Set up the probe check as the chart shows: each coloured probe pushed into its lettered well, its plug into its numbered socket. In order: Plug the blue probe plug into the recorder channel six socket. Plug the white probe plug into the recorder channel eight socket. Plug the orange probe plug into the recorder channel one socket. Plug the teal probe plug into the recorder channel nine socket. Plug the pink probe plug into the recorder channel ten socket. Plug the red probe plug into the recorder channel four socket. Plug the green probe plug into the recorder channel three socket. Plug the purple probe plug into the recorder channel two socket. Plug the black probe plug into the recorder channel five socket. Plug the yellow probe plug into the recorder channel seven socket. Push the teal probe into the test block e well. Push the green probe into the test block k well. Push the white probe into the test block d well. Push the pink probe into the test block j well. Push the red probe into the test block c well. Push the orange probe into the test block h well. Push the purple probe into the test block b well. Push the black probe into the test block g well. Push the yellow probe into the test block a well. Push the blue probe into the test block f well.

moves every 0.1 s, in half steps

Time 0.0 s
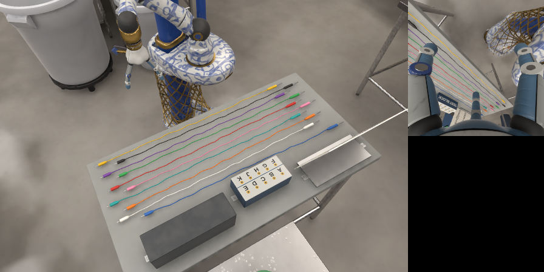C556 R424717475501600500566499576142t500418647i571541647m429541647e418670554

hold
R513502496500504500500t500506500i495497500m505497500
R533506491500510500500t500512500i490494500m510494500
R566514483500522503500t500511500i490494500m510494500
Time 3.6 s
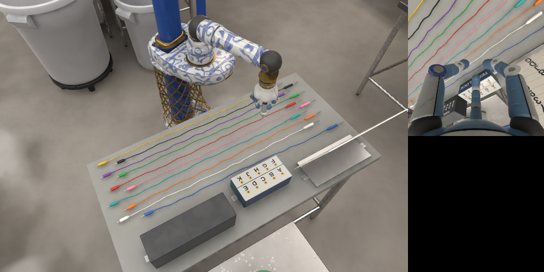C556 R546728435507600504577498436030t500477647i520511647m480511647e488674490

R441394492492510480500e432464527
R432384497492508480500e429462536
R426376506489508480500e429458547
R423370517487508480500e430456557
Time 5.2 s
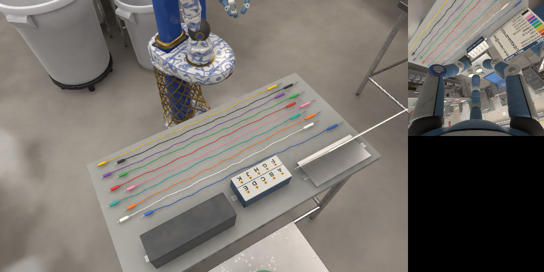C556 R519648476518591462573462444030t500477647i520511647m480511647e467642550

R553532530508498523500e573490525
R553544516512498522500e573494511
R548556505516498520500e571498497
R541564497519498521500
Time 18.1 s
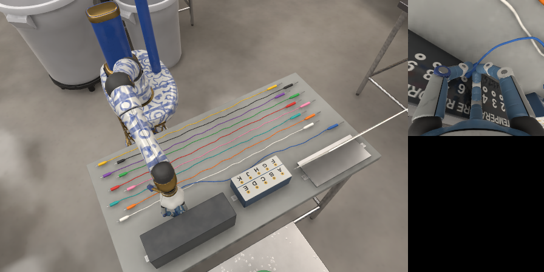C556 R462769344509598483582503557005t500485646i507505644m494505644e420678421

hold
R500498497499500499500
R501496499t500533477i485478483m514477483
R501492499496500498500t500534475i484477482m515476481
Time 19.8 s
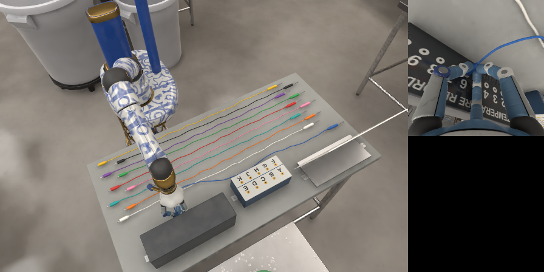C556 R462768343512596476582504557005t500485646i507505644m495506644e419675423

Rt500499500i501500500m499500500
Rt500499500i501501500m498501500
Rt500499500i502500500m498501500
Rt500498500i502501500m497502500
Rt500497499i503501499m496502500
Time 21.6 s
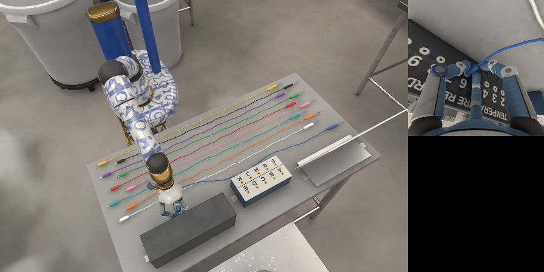C556 R462768343519591464583505556018t500480646i515509647m488508647e416670426

Rm504497500
Rm504497500
Rt500505498i493496497m507496496
Rt500515493i482489489m518490487
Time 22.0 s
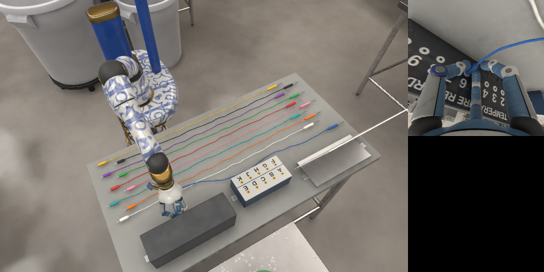C556 R462768343519591464583505556016t500480646i515509646m491506647e416670426

Rt500515493i481489489m518489487
Rt500515493m514489489
R501498499t500518491i485490490m515487488
R503496497t500521489i482488487m518485485
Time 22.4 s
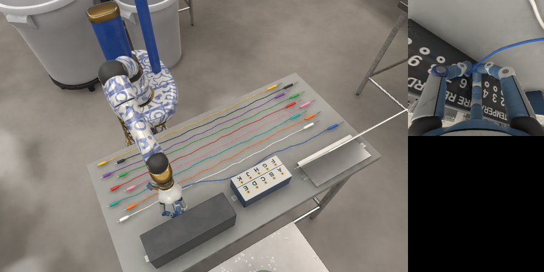C556 R462768343519591464583505556006t500483645i508506643m496505644e416670426

R507496493i482488486
R510496490t500523487i479486483m520483482
R512496486t500526484i476484479m522482478
R510498485t500528481i473483475m524480474
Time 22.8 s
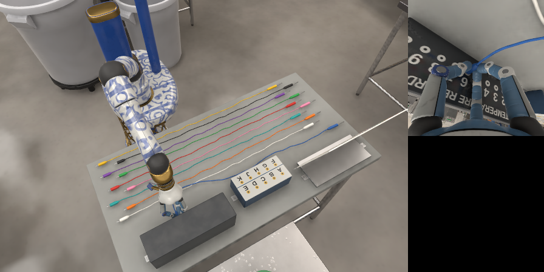C556 R463768342518592465583505556005t500483645i508505643m497504643e417671426

R510498485m523480475
Rm523479475
hold
Rt500527483m527481472
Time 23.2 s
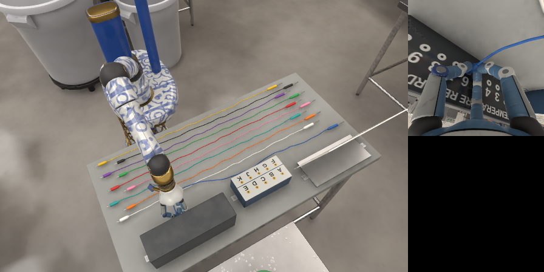C556 R463768341519592465583505556005t500484644i508506643m498505643e417672425

R506498495t500521488i479486483m521485480
R503498497t500507496i492495495m508494494
R500498503496498498500t500499500i499500500m499500500
R497498506t500499500i501500500
R494498508t500499500i501501500m499501500
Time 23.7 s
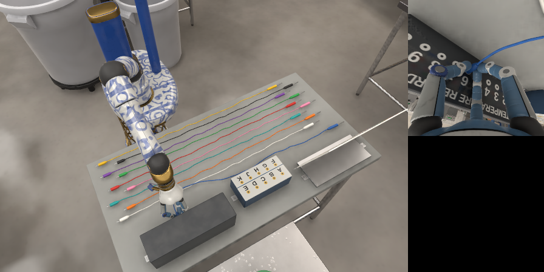C556 R463767342519591463583505556009t500481645i509507644m496506644e417670426

Rm499501499
R497500503499500499500
hold
hold
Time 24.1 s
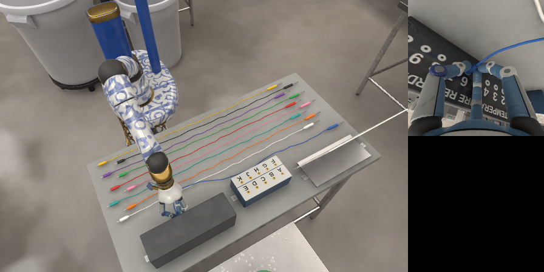C556 R463768343520591463583505556010t500481645i510507644m495506643e416670427

Ri502501500m498501501
Rt500500501i504502501m491503502
R497496503i505502502m490503502
R488478517503504500500t500499501i505502502m491503502
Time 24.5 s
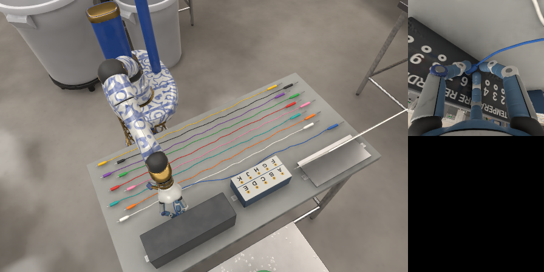C556 R462767343520591463583505556018t500481646i514509645m487509645e416669427

R476460530504512502500t500499501
R462456530508526500500i503501501m497501501
R455468520513540499500t500497501i504502501m496502501
R452482507517548501500t500497500
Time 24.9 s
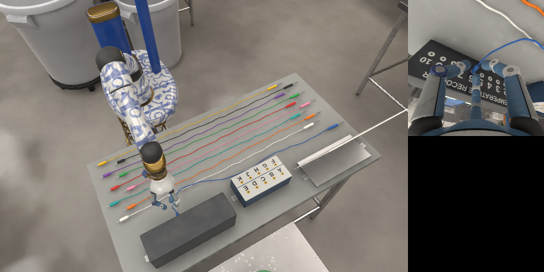C556 R454759349513593465593501537025t500479647i518510646m482511646e415662434

R450490500520552501500
R448494494520554501500
R447498492520556501500m499500500
R447498492517554501500
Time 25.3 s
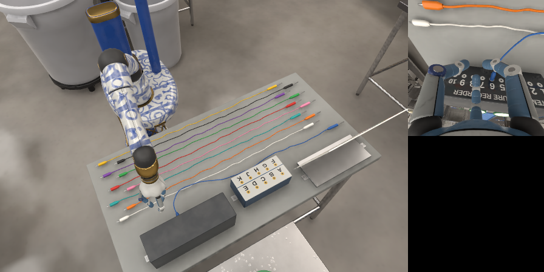C556 R444759348503597475600498503029t500477646i519511647m481512647e417664433

R445498494517554501500
R439498493518554502500
R437500491518554502500
R431500490517554501500
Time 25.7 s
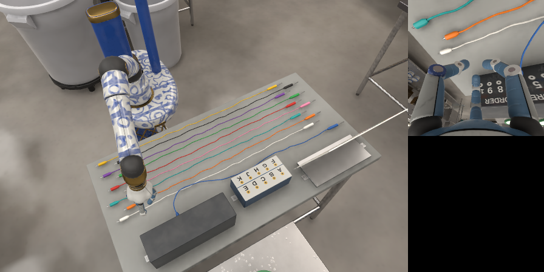C556 R430758347494599490592501460029t500477646i519511647m480512647e417668429

R425498490517554501500
R423498490518554499500
R425500490518552499500
R438508489514542501500
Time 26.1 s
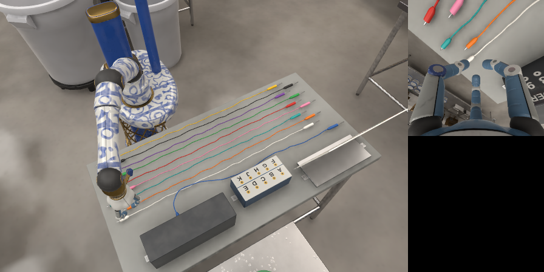C556 R414758346494600505570508429029t500477646i519511647m480512647e413675422

R454516488511532500500
R471528486506518500500
R481534485
R490524490
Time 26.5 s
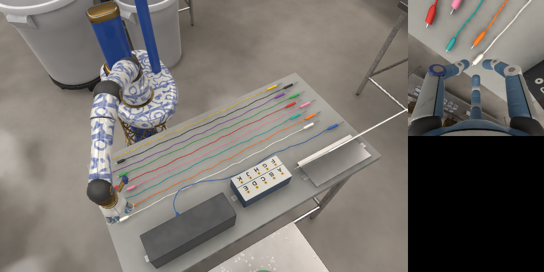C556 R408764343495599509562510422029t500477646i519511647m480512647e410683417

hold
hold
hold
R504520499500502500500
R509540497500506500500
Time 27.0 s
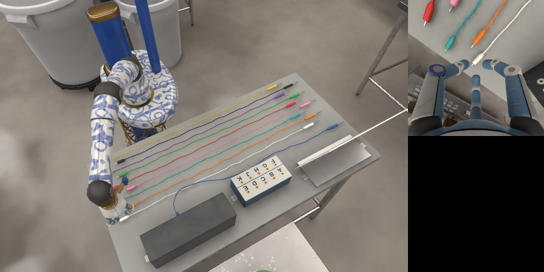C556 R408765342495599509561510422029t500477646i519511647m480512647e410685416

R510550496500508500500
R509546495500506500500
R504538496
R501530499t500502500i499499500m502499500
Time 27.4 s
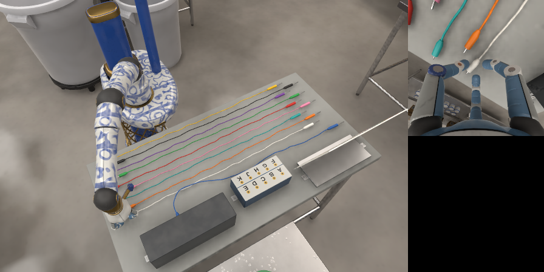C556 R410774342495599510558511419029t500477646i519511647m480512647e411690413

R499520501t500504499i495497498m505497498
R500514503t500502500i498499500m502499500
R500510503t500504500i496498500m504498500
R500506503
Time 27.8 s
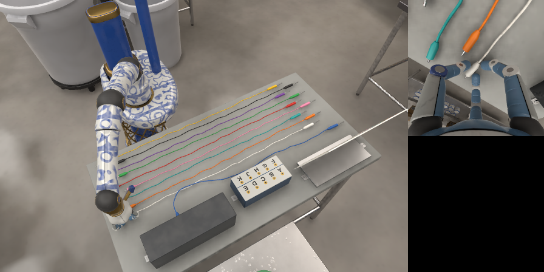C556 R410778342495599509558510419022t500480646i516509646m484509646e411691413

Rt500504501i497498501m503499501
R499506501t500504501i497498501m503498501
Rt500505498i494496498m506497498
Rt500514492i483490489m517490490
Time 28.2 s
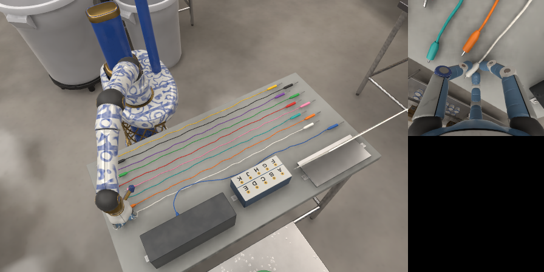C556 R410778342495600509558510419015t500484647i513508647m487508646e411690413

R499508501t500522485i474484479m526485480
Rt500523485i475484480m523484481
Rt500524486i480484484m518484485
Ri481483484m517483485
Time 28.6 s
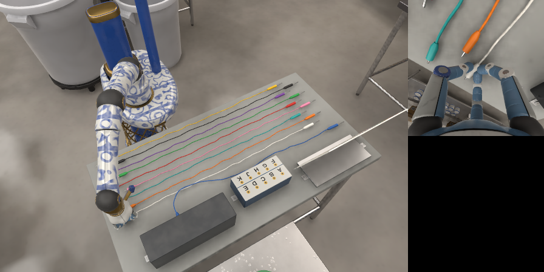C556 R410779342495599509558510419005t500486645i506507643m495507643e411691413

hold
Rt500523486i481482483
R501488501500496500500
R507464502497486500500i482481484m516482485
R515452505496472498500
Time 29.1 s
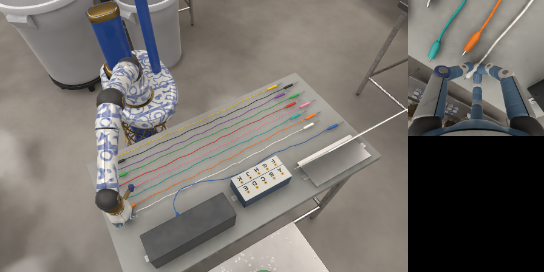C556 R411776342495600508561510422005t500486645i506507643m495507643e411688414

R524460508494458500500
R532476508493448498500
R541488509492442497500i483481483m515481484
R543492512492442497500
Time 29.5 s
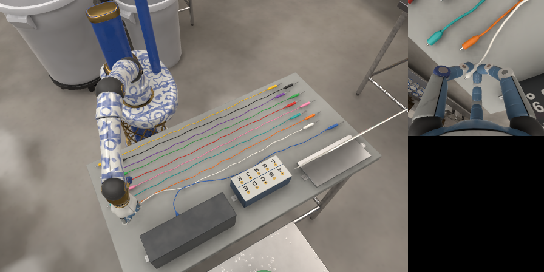C556 R417770343494600501585505448005t500486645i506507643m494506643e412680419

R548494513493442498500
R549496515493442498500i484481484m515481485
R548496513492440497500
R546496512492442497500
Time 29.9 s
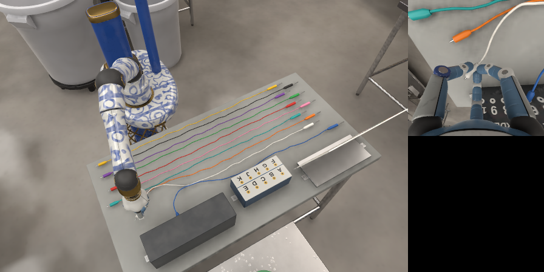C556 R427769346497600493599502488005t500486645i506507643m495506643e413674423

R546496512492442497500i485480484m514481485
R545496510492442497500
R544498509492440497500i485480485m513480486
R542500502492446497500
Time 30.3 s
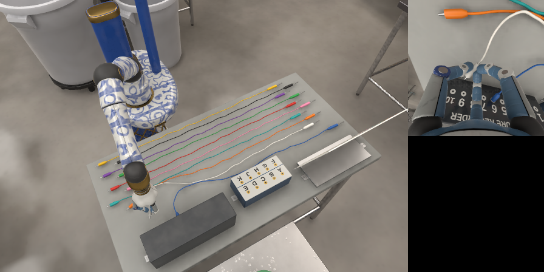C556 R436769348502599487597502525005t500486645i506506643m495506643e412671425

R541500492493454495500
R536502480494464497500
R532506467496476498500i486480485m512480486
R524506467499486499500
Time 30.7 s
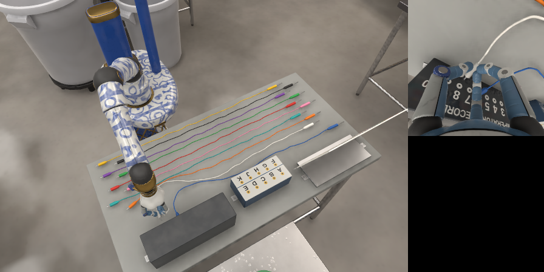C556 R445769344508598484583502555005t500485645i506506644m494506643e412675422

R514504479
R506500492t500525485i487480486m511480487
hold
R500500500
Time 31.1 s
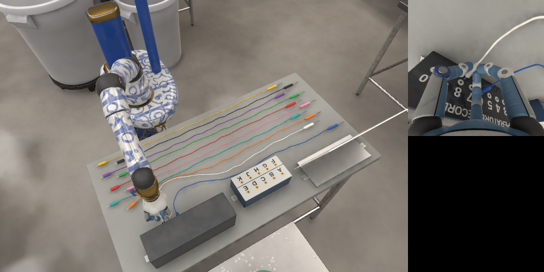C556 R447770341509598485582502557005t500485645i507506644m494506643e413678420

hold
Ri488480486m510480487
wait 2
R503498494497500500500t500525484i489480487m509479488
R506496486
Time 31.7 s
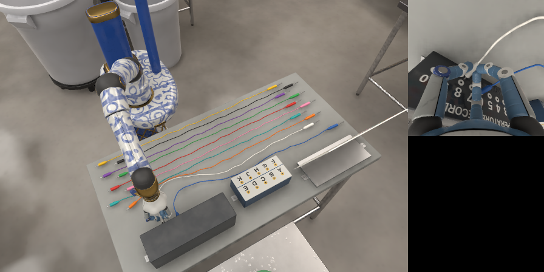C556 R447769340509598484582502557005t500485645i507506644m494505643e413678420

R508500485
R508504488
R506500492499500499500
R505496493
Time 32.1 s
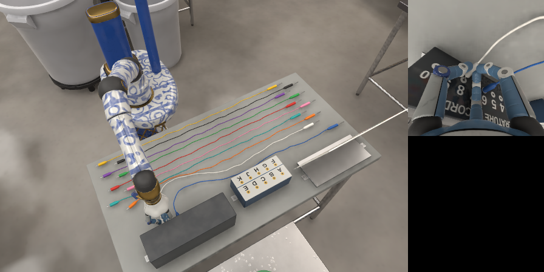C556 R448770338509598483582502557005t500485646i507505644m494505643e414680419

R502496496497500500500
hold
Rt500526484i489480487m508480488
hold
Rt500530479i486478484m511478485
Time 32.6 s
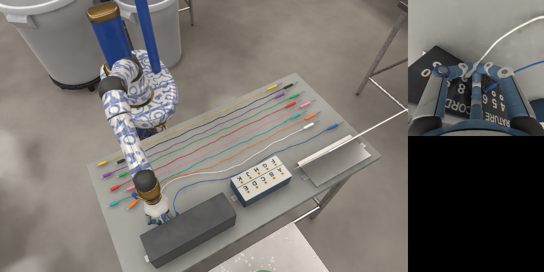C556 R449769337509598482582503557005t500485646i507505644m494505643e414680419

R501494499497500497500t500532477i484477481m513477482
R500490497496500496500t500531479i483477481m514477482
R500486497493500495500m514476482
R502486496490500495500m513476482
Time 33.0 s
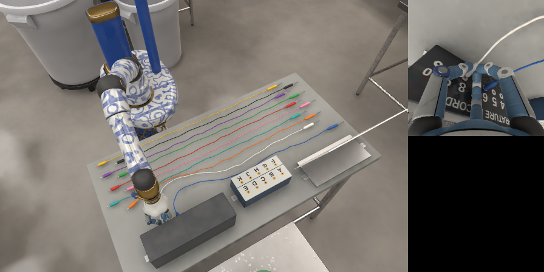C556 R448768337511597480582502557005t500485645i507505644m495506644e413679420

R503488494490500495500i484476481
R505492493492500497500
R505494490494500497500
R505494490494500497500t501531478m511475482
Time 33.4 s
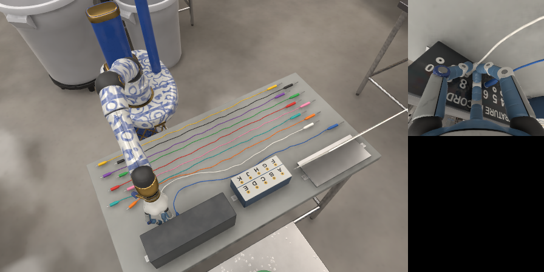C556 R449768336513596476582503557005t500485645i507505644m495506644e412677421

R502496496
hold
hold
hold
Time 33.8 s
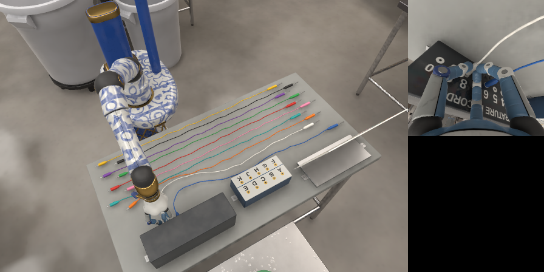C556 R449768336513596475582503557005t500485645i507505644m495506644e412677421

R501496499t500517491i490488492m507487492
R500498500t500499500i499500500m500499500
Ri501500500m499501500
Rt500499500i502500500m498501500
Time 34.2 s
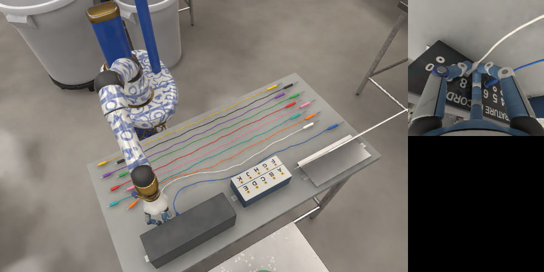C556 R449767336514596474582504557007t500483646i508506644m494506644e412676421

Rt500499500i502500500m498502500
Rt500498500i503501500m498502500
hold
Rt500498499
Rt500500499m498500500
R500500500499500499500t500502500
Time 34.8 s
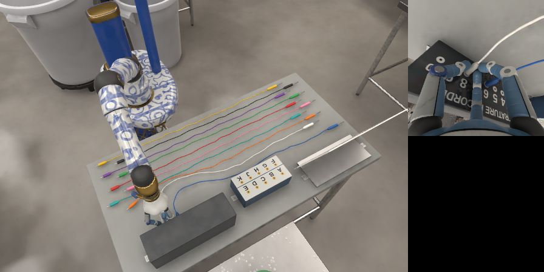C556 R449767336514596474582504557013t500480645i511508644m492508644e412676421

R500504500489500494500m498500500
R498508504479500489500t500502500
R498506504483500491500
Rm501500500
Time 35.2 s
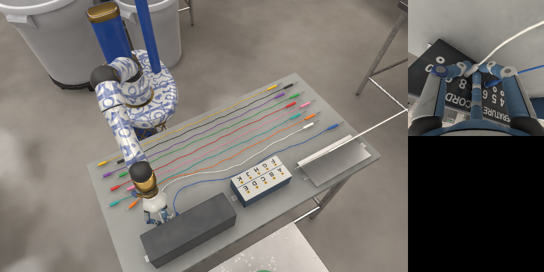C556 R449769336518592465582505557013t500482646i511508644m490508644e409673424

Ri500499499m501500500
Rt500498501i505501502m497500503
Rm498499503
Rm499498502
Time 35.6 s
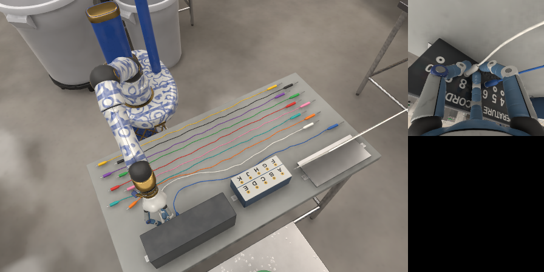C556 R449769336519591464582505556016t500481646i513508645m489508645e409673424

Ri502501501m503497500
Rm504497500
Rt500505499i494497498m506496497
Rt500517492i480488488m519488486
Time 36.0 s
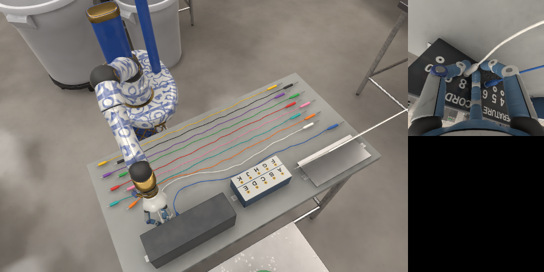C556 R449769336519591464582505557016t500480646i515509646m491506647e409673424

Rt500527484i469482475m530482472
Rt500529481i471483474m530480469
R500496500t500530481i475484478m527480473
R504496499i476484480m526480475
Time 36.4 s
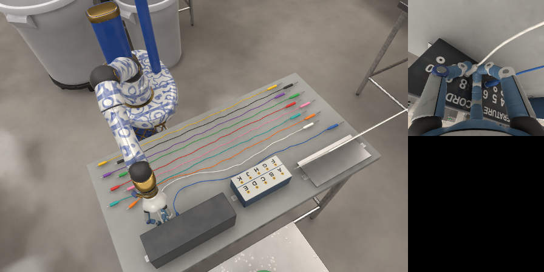C556 R449769336519591464582505556005t500483645i507505642m496505643e409673424

R506494495
R510496490
R512496486
R512498483t500529481i475483478m524479475
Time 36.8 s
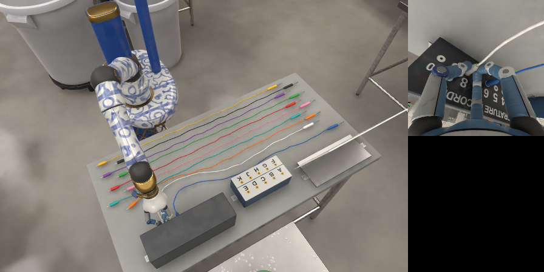C556 R449768335519592465583505556005t500483645i508505642m497505643e410673423

hold
Rt500529482i472484476m527481473
hold
hold
R513498491
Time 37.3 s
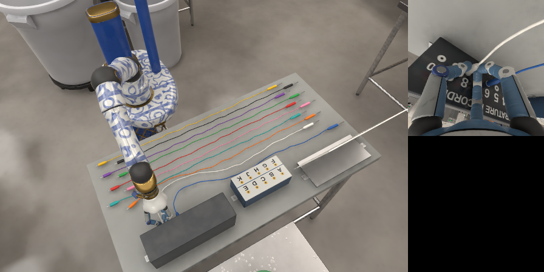C556 R449768335518592465583505556005t500483645i508505643m498505643e410674423

hold
R516498491
hold
hold
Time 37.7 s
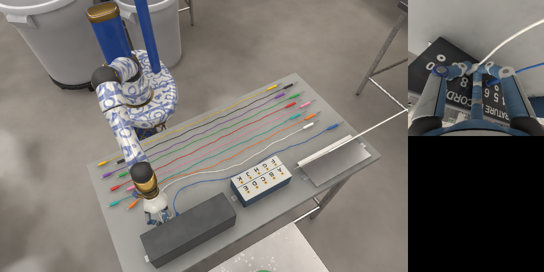C556 R450768335518592465583505555005t500483645i508505643m498505643e410674423

hold
R514500492
hold
R517498492
hold
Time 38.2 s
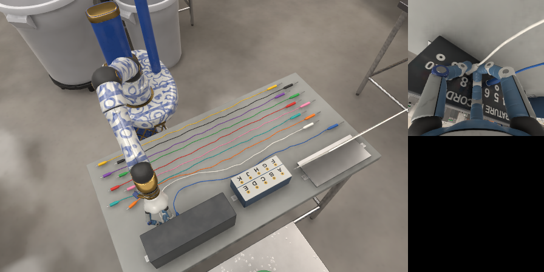C556 R450768335518592465583505555005t500483646i508506642m498505643e411674423

hold
hold
R507498499t500516493i485491490m515489488
R501498501497498497500t500501500i499500500m501500500
R496498504496498498500t500499500i501500500m499500500
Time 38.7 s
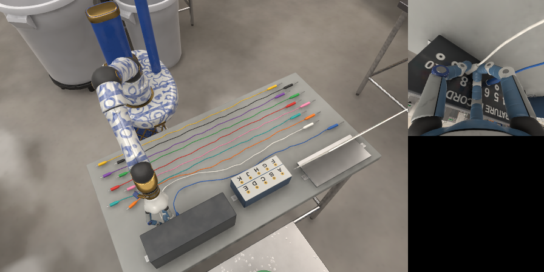C556 R450768335519591464583505556007t500482646i508506643m497505644e410673423

R493498507t500499499i501501499m499501499
R494500505499498499500t500499499i501501499m499501499
hold
R499500501
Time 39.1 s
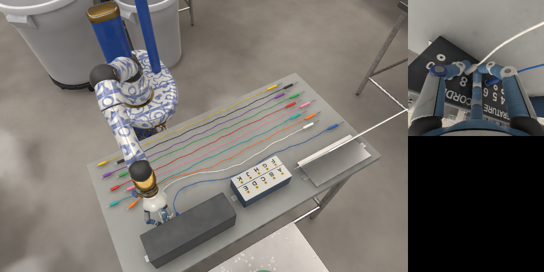C556 R450768336520591463582505556011t500480646i510507643m494506644e409672424

Ri501500501m498501500
Rt500502500
hold
R497496503i503501502m492503502
R488478517501506501500t500500501i504502502m492503502
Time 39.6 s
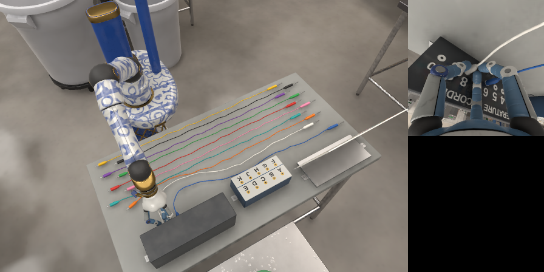C556 R449767336520591463583505556015t500481646i512508644m490508645e409672424

R476460533503512500500
R470458539508526500500t500499500i504502501m496501501
R466468534514540501500t500497500i505502501m496501501
R471482524518550499500t500496500i505502501m495501501
